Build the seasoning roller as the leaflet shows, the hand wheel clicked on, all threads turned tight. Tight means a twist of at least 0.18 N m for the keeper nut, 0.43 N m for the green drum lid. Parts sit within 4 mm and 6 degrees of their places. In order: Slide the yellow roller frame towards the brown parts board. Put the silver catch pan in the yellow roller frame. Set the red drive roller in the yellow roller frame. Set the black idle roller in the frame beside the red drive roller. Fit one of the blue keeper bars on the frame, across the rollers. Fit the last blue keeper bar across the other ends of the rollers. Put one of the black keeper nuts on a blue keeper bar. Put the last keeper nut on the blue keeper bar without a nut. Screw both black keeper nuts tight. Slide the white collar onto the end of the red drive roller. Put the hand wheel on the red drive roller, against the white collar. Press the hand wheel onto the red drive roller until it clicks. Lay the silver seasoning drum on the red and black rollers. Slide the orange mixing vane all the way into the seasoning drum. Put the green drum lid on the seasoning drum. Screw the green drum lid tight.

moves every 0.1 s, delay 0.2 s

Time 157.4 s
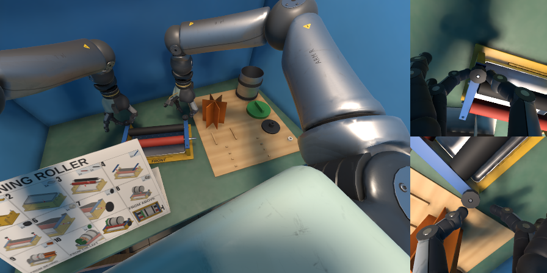C554 R481622377496600501414496551034t500474644i523601630m500525647r477598633e550528348 L417624362494600498594507533019t500519643i523423645m500482646r477422645e421529289 E473554

R501499499500497500500t500502500m500499500r500502498
R502499499500493500500t500502500r500503497
R502499498500489500500t500502500
R501499497501484500500m500499500
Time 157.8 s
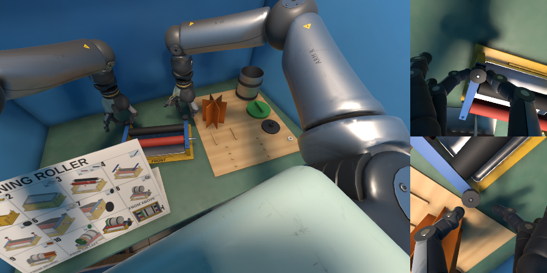C554 R482622377496600501412496548044t500468645i523603629m500530647r477596635e550528348 L417624362494600498594507533019t500519643i523423645m500482646r477422645e421529289 E473554

R498499495501479500500m500499500r500505496
R496499493500475500500t500501500
R495498491500474500500t500501500m500499500
R496498490500475500500m500499500r500504496e491492497
